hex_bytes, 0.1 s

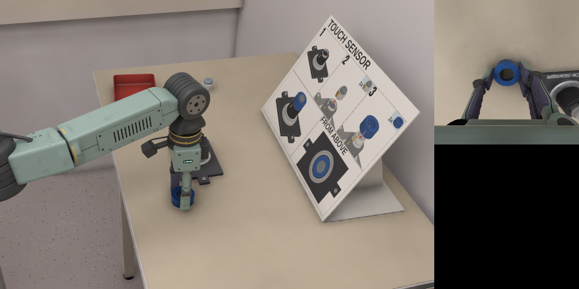R -22 852 939, 0 100 0, -20 0 98, 49. Base. Camera 874, 4 61 79, 100 -6 0

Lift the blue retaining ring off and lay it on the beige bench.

80080080080080080079B800800800
